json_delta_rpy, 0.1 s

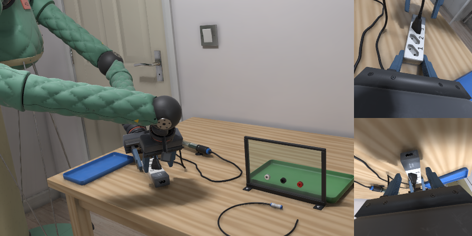R 566 -702 58, -12 49 -86, -97 -23 1, 64. L 543 -580 18, 15 -82 -55, -98 -18 0, 45. Camera 501 -1774 494, 12 96 -27, 98 -15 -10

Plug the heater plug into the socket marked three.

{"right": {"position": {"x": -0.3, "y": -0.8, "z": -10.5}}, "left": {"position": {"x": -0.2, "y": -0.1, "z": 0.0}, "grip": 0.31}}
